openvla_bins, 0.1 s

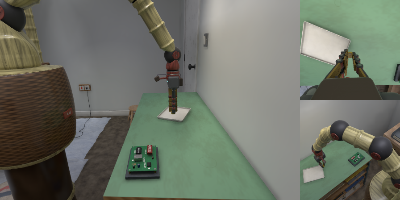R 124 47 896, 5 95 30, -3 31 -95, 14. Base. Camera 405, -4 -95 -31

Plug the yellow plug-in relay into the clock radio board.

120 133 106 130 150 136 0 128 128 128
